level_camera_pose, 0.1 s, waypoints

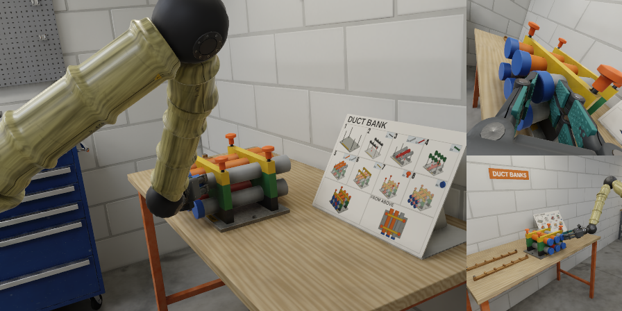R -143 390 1196, 23 19 95, 97 -16 -20, 33. Base. Camera 526, -3 25 97, 99 10 0
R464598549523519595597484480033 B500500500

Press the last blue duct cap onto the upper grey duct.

R465598553530519593595483473023
